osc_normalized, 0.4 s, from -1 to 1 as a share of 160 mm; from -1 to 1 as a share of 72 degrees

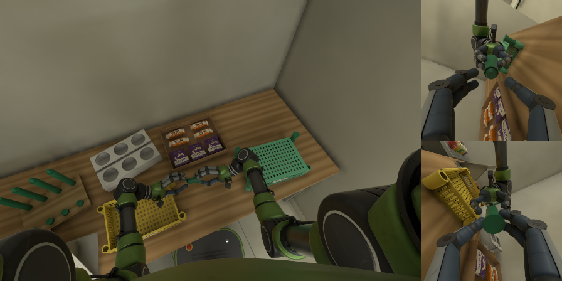R 387 2 151, -8 100 1, 32 1 95, 20, tips 0 -18 144, 12 20 146, -12 19 146. L 383 73 150, 23 -97 -4, -33 -4 -94, 45, tips 0 32 145, 12 -31 147, -12 -31 146. Base. Camera 100 -9 973, 50 -7 -86, -14 -99 0

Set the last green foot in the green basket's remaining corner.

[0.021, -0.671, 0.107, -0.221, -0.114, 0.000, 0.97, 0.000, 0.000, 0.000, 0.000, -0.006, -0.003, 0.000, -0.006, 0.000, -0.006, 0.017, 0.000, 0.000, 0.000, 0.000, 0.27, 0.000, 0.000, 0.000, 0.000, 0.000, 0.000, 0.000, 0.000, 0.000, 0.000, 0.000, 0.000]
